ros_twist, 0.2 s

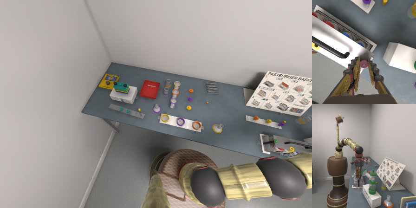R 429 -738 124, 0 0 -100, 62 -78 0, 22. Base. Camera 38 201 894, 45 15 -88, 30 -95 -1

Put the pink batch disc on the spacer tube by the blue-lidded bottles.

twist: {linear: {x: -0.004, y: 0.005, z: -0.011}, angular: {x: 0.01, y: 0.00, z: -0.26}}
gripper: {position: 0.017}
cmd_vel: {linear: {x: 0.000, y: 0.000}, angular: {z: 0.00}}
